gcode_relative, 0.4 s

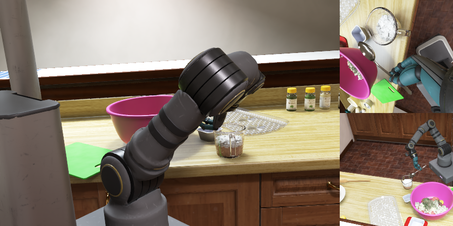R 393 116 151, -8 99 -11, 10 -10 -99, 0, tips 13 32 104, 21 42 105, 6 42 105. Camera -325 -519 414, 67 70 -25, 71 -70 -6

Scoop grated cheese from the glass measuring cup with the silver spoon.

G91 G1 X9.6 Y2.5 Z15.3 A-1.0 B8.6 C-13.5 S0.0
